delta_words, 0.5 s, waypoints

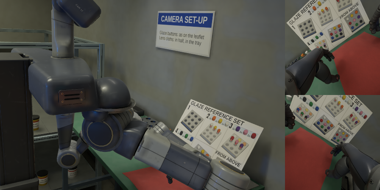R 169 549 892, -1 100 8, 88 -4 47, 58, tips 15 10 124, 24 83 125, 7 83 125, -10 40 66, -21 39 59. L 70 549 1070, 7 100 -5, -88 3 -48, 58, tips 15 -10 124, 24 -84 125, 6 -83 126, -10 -40 66, -21 -39 60. Base. Camera 627, 2 26 97, 100 -6 0

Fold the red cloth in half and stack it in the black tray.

R right 4 down 48 near 2 tipaway 0 open 1t500500500i500500500m500500500r500500500l500500500 L right 3 down 49 away 1 tipaway 0 close 1t500500500i500500500m500500500r500500500l500500500 B500500500
